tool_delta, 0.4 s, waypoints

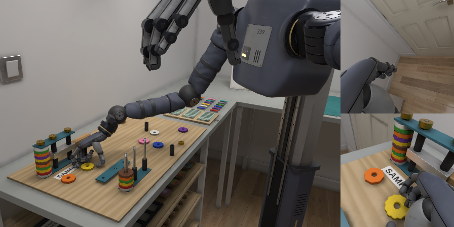R -277 561 915, 5 88 -47, -99 -1 -13, 37, tips 16 11 112, 15 82 113, 6 44 74, -10 40 66, -22 39 60. L 34 61 380, 0 100 0, 96 0 29, 96, tips 15 12 123, 21 -106 124, 4 -106 125, -13 -107 122, -28 -104 102. Camera 1423, 1 35 94, 100 -4 0

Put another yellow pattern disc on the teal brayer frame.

R499500503500500500492t501506495i501495494m500500500r500500500l500500500 L501499500500500498500
